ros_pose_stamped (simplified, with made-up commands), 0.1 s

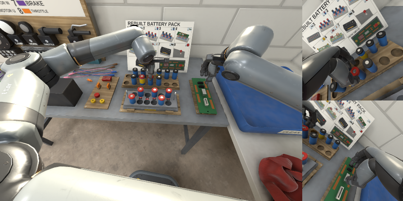R 559 -172 163, 0 -1 -100, 100 9 0, 37, tips 17 20 123, 26 73 125, 6 74 125, -13 40 67. L 628 94 89, -1 0 -100, -100 -9 1, 37, tips 17 -20 124, 26 -74 125, 6 -73 124, -13 -40 67. Base. Head 9 52. Camera 125 12 496, 61 10 -78, 16 -99 0
right_pose: {position: {x: 0.5593, y: -0.1724, z: 0.1632}, orientation: {x: 0.673, y: 0.740, z: -0.003, w: 0.001}}
right_gripper: {position: 0.0368}
right_thumb: {thumb_x: 0.0165, thumb_y: 0.0203, thumb_z: 0.1233}
right_index: {index_x: 0.0259, index_y: 0.0732, index_z: 0.1245}
right_middle: {middle_x: 0.0056, middle_y: 0.0739, middle_z: 0.1249}
right_ring: {ring_x: -0.0131, ring_y: 0.0403, ring_z: 0.0667}
left_pose: {position: {x: 0.6276, y: 0.0942, z: 0.0892}, orientation: {x: 0.739, y: -0.673, z: -0.003, w: 0.004}}
left_gripper: {position: 0.0366}
left_thumb: {thumb_x: 0.0165, thumb_y: -0.0203, thumb_z: 0.1236}
left_index: {index_x: 0.0260, index_y: -0.0735, index_z: 0.1246}
left_middle: {middle_x: 0.0056, middle_y: -0.0732, middle_z: 0.1240}
left_ring: {ring_x: -0.0131, ring_y: -0.0403, ring_z: 0.0666}
base: {forward: 0.0000, left: 0.0000, turn_left: 0.000}
head: {pan: 0.158, tilt: 0.901}

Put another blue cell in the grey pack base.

right_pose: {position: {x: 0.5592, y: -0.1724, z: 0.1633}, orientation: {x: 0.673, y: 0.740, z: -0.003, w: 0.001}}
right_gripper: {position: 0.0370}
right_thumb: {thumb_x: 0.0166, thumb_y: 0.0210, thumb_z: 0.1233}
right_index: {index_x: 0.0256, index_y: 0.0732, index_z: 0.1245}
right_middle: {middle_x: 0.0056, middle_y: 0.0733, middle_z: 0.1248}
right_ring: {ring_x: -0.0131, ring_y: 0.0403, ring_z: 0.0668}
left_pose: {position: {x: 0.6278, y: 0.0942, z: 0.0770}, orientation: {x: 0.739, y: -0.673, z: -0.001, w: 0.003}}
left_gripper: {position: 0.0367}
left_thumb: {thumb_x: 0.0168, thumb_y: -0.0205, thumb_z: 0.1236}
left_index: {index_x: 0.0259, index_y: -0.0736, index_z: 0.1245}
left_ring: {ring_x: -0.0132, ring_y: -0.0403, ring_z: 0.0667}
